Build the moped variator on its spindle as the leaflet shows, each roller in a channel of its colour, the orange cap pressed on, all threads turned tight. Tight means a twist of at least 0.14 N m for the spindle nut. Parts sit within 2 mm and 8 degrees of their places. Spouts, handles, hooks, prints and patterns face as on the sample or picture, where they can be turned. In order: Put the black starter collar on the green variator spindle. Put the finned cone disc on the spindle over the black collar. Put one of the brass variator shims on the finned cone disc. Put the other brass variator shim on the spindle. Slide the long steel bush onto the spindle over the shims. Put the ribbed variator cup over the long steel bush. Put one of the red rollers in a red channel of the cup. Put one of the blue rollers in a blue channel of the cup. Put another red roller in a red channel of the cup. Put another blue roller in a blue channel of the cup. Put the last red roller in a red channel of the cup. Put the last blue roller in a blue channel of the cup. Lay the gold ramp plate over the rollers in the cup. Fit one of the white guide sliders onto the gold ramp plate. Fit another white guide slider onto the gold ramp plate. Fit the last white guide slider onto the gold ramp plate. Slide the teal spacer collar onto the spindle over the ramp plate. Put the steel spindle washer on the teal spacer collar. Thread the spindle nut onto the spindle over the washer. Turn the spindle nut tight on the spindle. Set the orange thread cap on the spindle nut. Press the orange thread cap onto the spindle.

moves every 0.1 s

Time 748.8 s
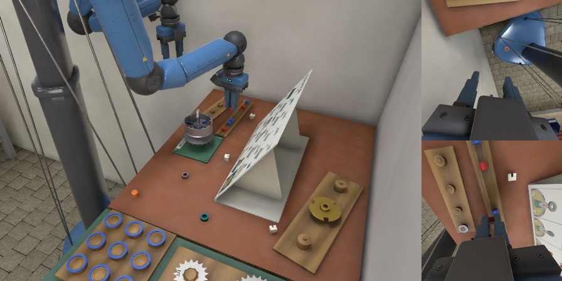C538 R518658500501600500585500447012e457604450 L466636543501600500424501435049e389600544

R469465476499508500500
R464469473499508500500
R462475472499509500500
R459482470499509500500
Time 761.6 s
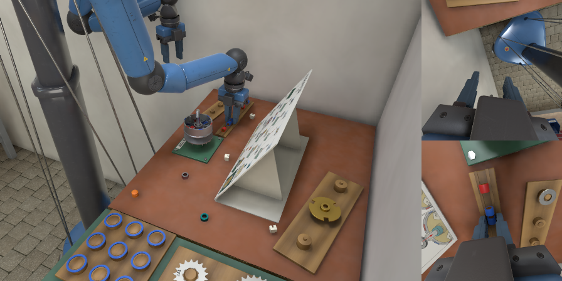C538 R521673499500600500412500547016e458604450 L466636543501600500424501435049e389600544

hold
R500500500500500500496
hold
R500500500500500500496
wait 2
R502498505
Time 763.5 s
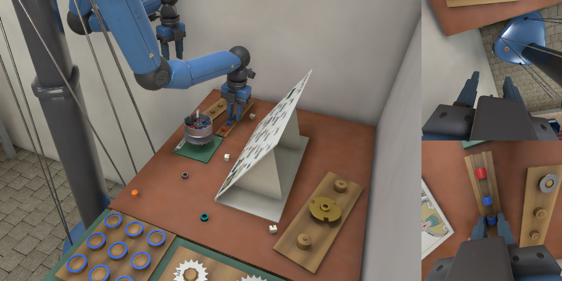C538 R523673504500600500412500547024e462603454 L466636543501600500424501435049e389600544

hold
R499498500
R500492500500499500500
R500485500500497500500
R500486499500491500500
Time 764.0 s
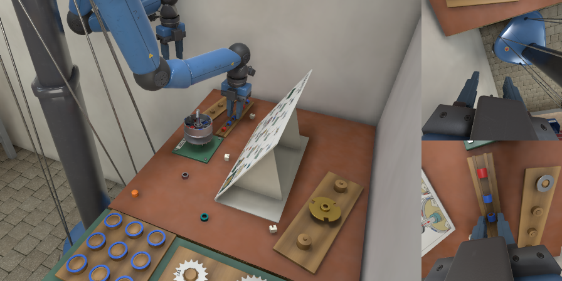C538 R523670504500600500411500546024e462603453 L466636543501600500424501435049e389600544

R500490500500484500500
R500494500500482500500
R500498500500481500500
R499500499500481500500
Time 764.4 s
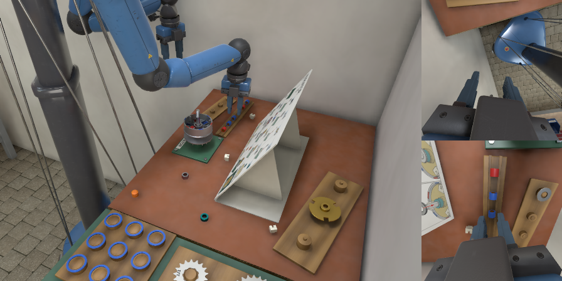C538 R523667504500600500402500521024e461603453 L466636542502600500424501435049e389600544

R500500499500481500500
R500500500500481500500
R500500500500481500500
R499500500500482500500
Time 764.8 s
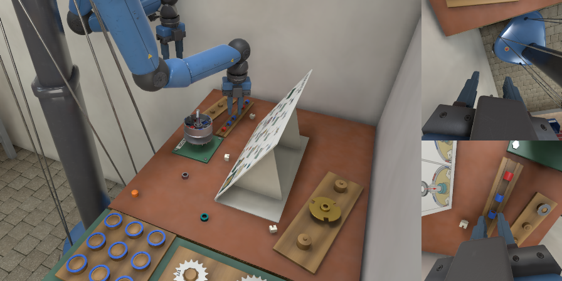C538 R523667503500600500400500491024e461603453 L466636543502600500424501435049e389600544

R499501500500482500500
R500501500500481500500
R500500499500481500500
R500500499500481500500
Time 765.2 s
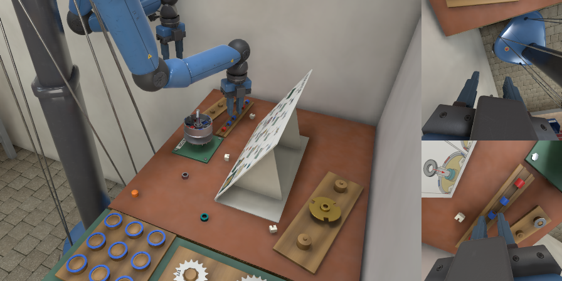C538 R523668503500600500407500463024e461603453 L466636543501600500424501435049e389600544

R500500499500481500500
R500500500500482500500
R499500500500482500500
R499500500500481500500
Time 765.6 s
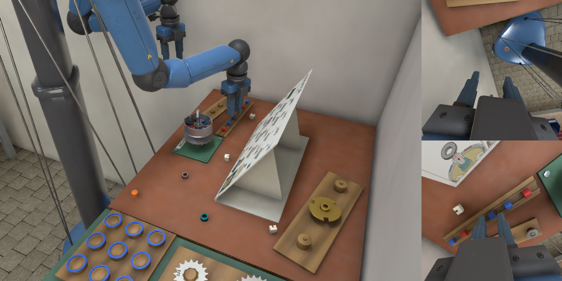C538 R523668503500600500421500438024e461603453 L466636543501600500424501435049e389600544

R500500500500481500500
R500500500500481500500
R500500499500482500500
R500500499500484500500
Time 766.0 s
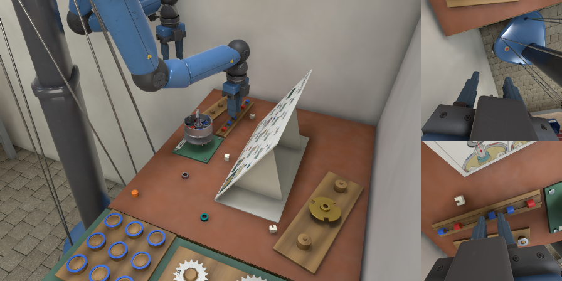C538 R523668503500600500443500418024e461603453 L466636543502600500424501435049e389600544

R500500500500488500500
R499500500500493500500
hold
R500500500
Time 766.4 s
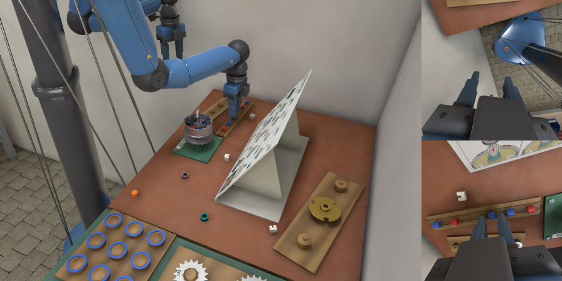C538 R523668503500600500453500412024e460603452 L466636543502600500424501435049e389600544

hold
R500501500
R500504500500501500500
R501507500500502500500
R501508500
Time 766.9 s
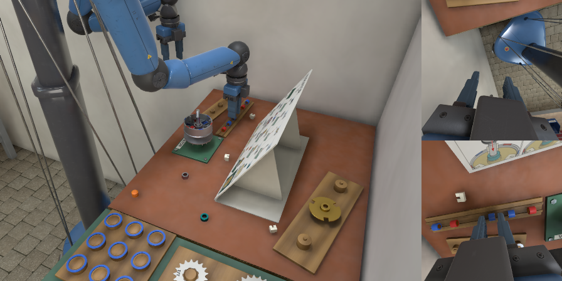C538 R523670503500600500452500412024e461603453 L466636543502600500424501435049e389600544

R500507500500501500500
R500504500500501500500
hold
hold
R500499500500500500497
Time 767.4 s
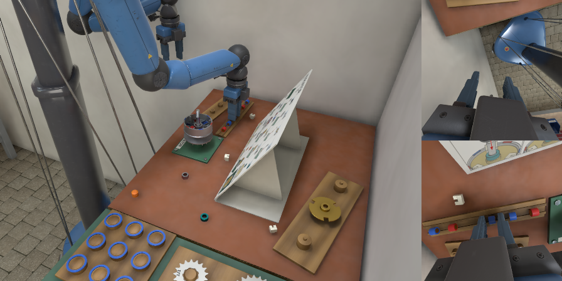C538 R523672503500600500451500413024e461603453 L466636543502600500424501435049e389600544

hold
hold
R500500500500500500497
hold
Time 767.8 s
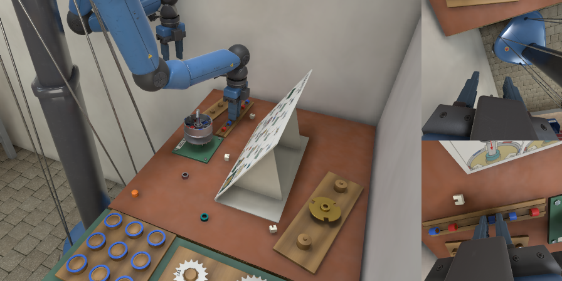C538 R523672503500600500451500413018e461603453 L466636543501600500424501435049e389600544

R500500500500500500497
hold
R500500500500500500497
hold
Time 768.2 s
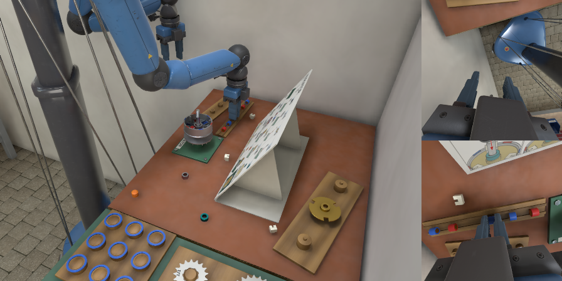C538 R523672503500600500451500413013e461603453 L466636543502600500424501435049e389600544

R500500500500500500497
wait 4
R500493500
R499485499
R495476495500499500500
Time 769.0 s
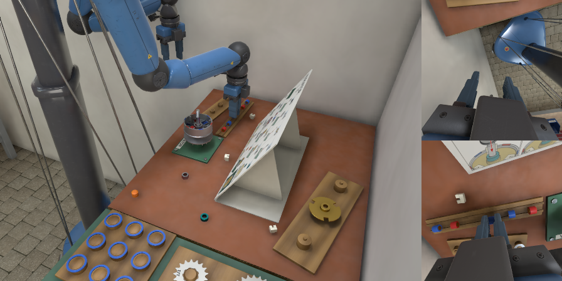C538 R523669503500600500451500413012e461603453 L466636543501600500424501435049e389600544

R489470491501498500500
R482468485501497500500
R475468479500497500500
R470470476500496500500
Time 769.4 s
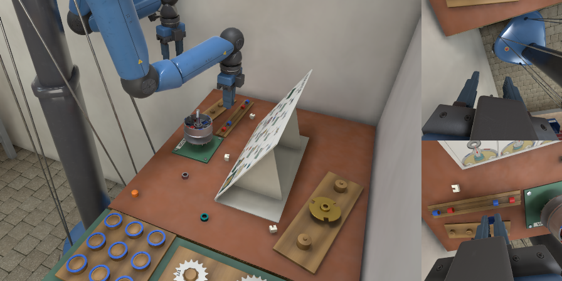C538 R516655497501600501454501411012e453605446 L466636543501600500424501435049e389600544

R467473476500496500500
R464479477500496500500
R461485477500496501500
R459490477500496501500
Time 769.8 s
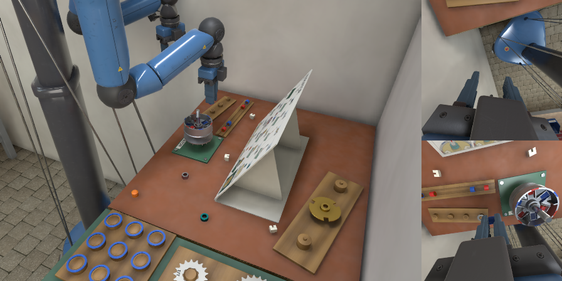C538 R500645486501600502460502408012e440606436 L466636543501600500424501435049e389600544

R460495475501496500500
R466500470501496500500
R475504468500496500500
R486506474500497500500
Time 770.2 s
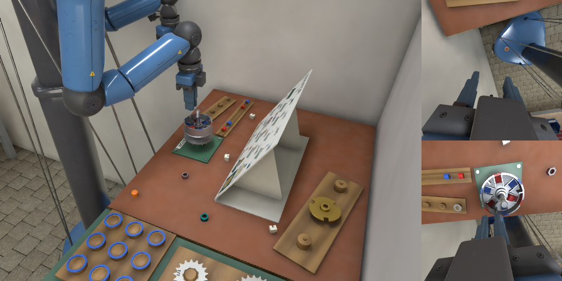C538 R485644474501600503466503406012e424603422 L466636542502600500424501435049e389600544

R495506483500498500500
R499504492
R500501498
hold
